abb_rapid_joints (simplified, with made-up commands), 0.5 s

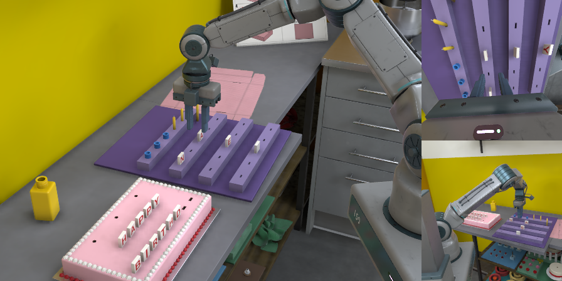R joints -102 -58 -126 83 -49 65 104, 470 -431 98, 0 0 -100, -87 49 0, 30. Torso joints 463. Base. Camera 599 847 804, -11 -86 -50, -99 13 0
MoveAbsJ [-102.5,-57.8,-125.8,82.5,-49.0,65.3,104.3], v10, fine, tool0;
g_MoveTo 29.6;
Set_torso [462.7];
Set_base [0.0,0.0,0.0];

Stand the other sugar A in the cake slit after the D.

MoveAbsJ [-101.9,-61.3,-126.8,76.1,-50.0,66.8,99.1], v100, fine, tool0;
Set_base [0.1,0.0,0.0];
